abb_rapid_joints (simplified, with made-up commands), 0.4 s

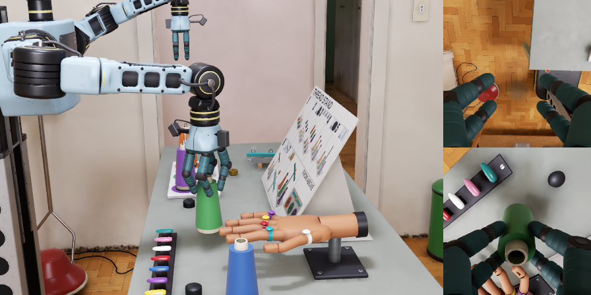R joints 94 75 -100 94 90 -83 -35, 464 -428 127, 0 -1 -100, 60 80 0, 23, tips 19 -19 130, 19 20 130, -19 18 130, -19 -19 130. L joints 139 79 -118 101 -78 108 -68, 408 419 311, 0 0 -100, 0 -100 0, 50, tips 19 33 131, 19 -33 131, -19 -33 131, -19 33 131. Torso joints 674. Base. Camera 443 -1504 510, 5 96 -27, 100 -6 -3
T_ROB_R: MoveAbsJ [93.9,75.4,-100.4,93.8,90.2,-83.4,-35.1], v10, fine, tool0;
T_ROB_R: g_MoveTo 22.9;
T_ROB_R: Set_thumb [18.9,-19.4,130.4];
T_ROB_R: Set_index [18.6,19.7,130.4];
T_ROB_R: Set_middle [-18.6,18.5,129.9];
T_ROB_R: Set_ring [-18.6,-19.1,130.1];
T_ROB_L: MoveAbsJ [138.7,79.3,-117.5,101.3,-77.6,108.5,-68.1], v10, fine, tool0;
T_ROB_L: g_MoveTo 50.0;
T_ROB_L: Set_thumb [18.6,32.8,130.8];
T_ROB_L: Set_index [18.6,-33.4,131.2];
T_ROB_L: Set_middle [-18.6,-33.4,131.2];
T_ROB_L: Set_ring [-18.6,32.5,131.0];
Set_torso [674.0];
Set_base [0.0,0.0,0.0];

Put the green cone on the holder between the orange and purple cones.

T_ROB_R: MoveAbsJ [98.4,69.7,-96.0,107.0,93.1,-91.1,-16.3], v300, fine, tool0;
T_ROB_R: g_MoveTo 7.2;
T_ROB_R: Set_thumb [18.7,-8.9,126.4];
T_ROB_R: Set_index [18.6,3.7,124.4];
T_ROB_R: Set_middle [-18.6,4.0,124.5];
T_ROB_R: Set_ring [-18.6,-4.4,124.5];
T_ROB_L: MoveAbsJ [139.0,79.3,-117.8,101.3,-77.6,108.4,-68.1], v10, fine, tool0;
T_ROB_L: Set_thumb [18.6,33.0,130.9];
T_ROB_L: Set_ring [-18.6,32.0,131.3];
Set_base [0.1,-0.2,0.0];
